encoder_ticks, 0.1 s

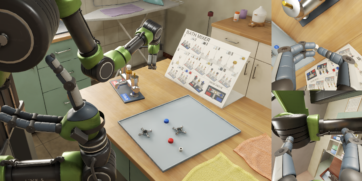R joints 2 -44 135 0 95 0, 77 -219 1404, -72 3 69, -69 2 -72, 126, tips 0 -75 146, 12 74 147, -12 74 147. L joints 43 15 91 -17 -73 -152, 454 600 1008, 0 -4 -100, 34 94 -4, 4, tips 0 10 129, 12 -11 131, -12 -10 131. Torso joints 783. Base. Camera 220 -660 1666, 10 84 -53, 99 -11 0
2073,1543,3586,2046,3132,2049,126,0,-75,146,12,74,147,-12,74,147,2532,2222,3085,1856,1223,321,4,0,10,129,12,-11,131,-12,-10,131,783,0,0,2048

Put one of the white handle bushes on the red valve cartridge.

2073,1543,3586,2046,3132,2049,126,0,-75,146,12,74,147,-12,74,147,2612,2226,3123,1881,1186,269,0,0,7,127,12,-8,130,-12,-7,128,783,0,0,2048
